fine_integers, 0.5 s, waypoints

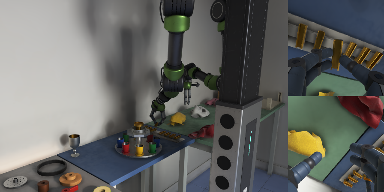R 389 -377 1003, 0 0 -100, -65 76 0, 47, tips 0 -33 146, 12 31 147, -12 31 147. L 460 -156 885, 8 -8 -99, 96 28 5, 10, tips 0 14 145, 12 -13 147, -12 -14 146. Base. Camera -530 1118 1410, 64 -74 -21, -75 -66 1
38914,-37687,100314,10825,-29473,7,4694,0,-3272,14579,1151,3147,14664,-1152,3118,14702,46021,-15626,88507,18255,24168,-283,1016,0,1398,14471,1151,-1302,14652,-1151,-1354,14615,0,0,0

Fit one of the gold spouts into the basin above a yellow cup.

38954,-37722,100284,10822,-29468,25,4725,0,-3280,14575,1151,3193,14660,-1151,3130,14697,45789,-10780,92048,5828,27171,-2557,0,0,348,14062,1152,-399,14338,-1152,-654,14357,-1,1,0
